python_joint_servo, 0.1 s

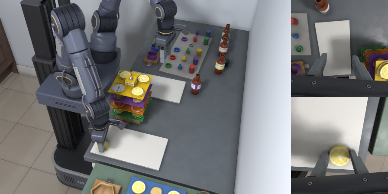R joints -4 18 -48 127 -3 27 -47, 279 -395 871, 0 0 -100, 15 -99 0, 48. L joints -44 30 -11 89 -13 70 29, 435 2 1070, 7 -2 -100, -17 -99 1, 56. Torso joints 517. Camera 642 -1069 1876, -19 69 -70, 96 28 2
right.servo_j([-0.062, 0.315, -0.836, 2.214, -0.061, 0.477, -0.824])
right.gripper.move(0.048)
left.servo_j([-0.766, 0.526, -0.195, 1.547, -0.231, 1.215, 0.505])
left.gripper.move(0.056)
torso.move(0.517)

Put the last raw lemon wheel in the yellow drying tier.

right.servo_j([-0.062, 0.315, -0.836, 2.213, -0.061, 0.479, -0.824])
right.gripper.move(0.046)
left.servo_j([-0.705, 0.543, -0.249, 1.492, -0.237, 1.205, 0.542])
